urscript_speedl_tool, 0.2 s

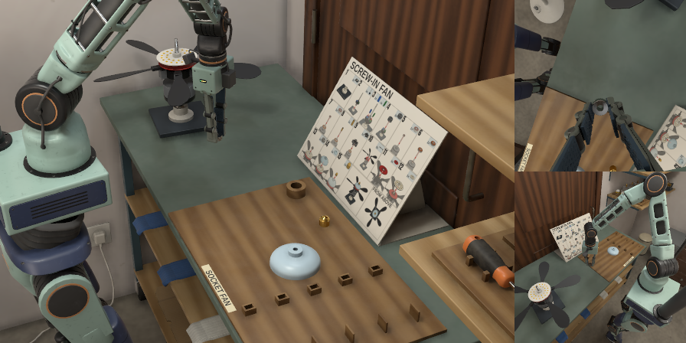R -106 957 1656, 1 100 -2, 46 1 89, 26. Base. Camera 1122, 0 54 84, 100 1 0

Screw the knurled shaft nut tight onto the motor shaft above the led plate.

speedl(in_tool([0.181, 0.183, -0.121, -0.03, -0.01, -1.31]), a=5)
rq_move(255)
set_base([0.000, 0.000, 0.00])
